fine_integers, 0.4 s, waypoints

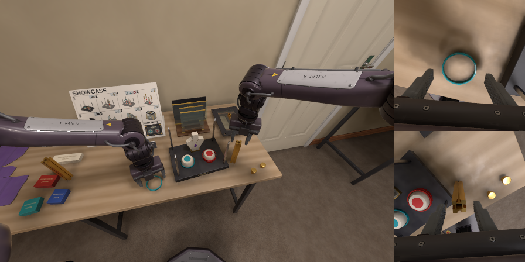R 554 -157 163, 0 0 -100, -23 -97 1, 48. L 416 210 46, 0 0 -100, 45 -90 0, 88. Base. Head 3 46. Camera 136 5 642, 70 4 -72, 5 -100 0
55357,-15676,16306,31147,-3709,-42,4803,41568,20981,4575,30539,7176,-16,8753,0,0,0,515,7969

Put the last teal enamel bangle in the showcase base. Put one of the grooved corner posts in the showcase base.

55414,-15626,11898,31152,-3705,-35,4803,41636,20998,1507,30529,7178,-6,8753,-4,5,4,537,7969
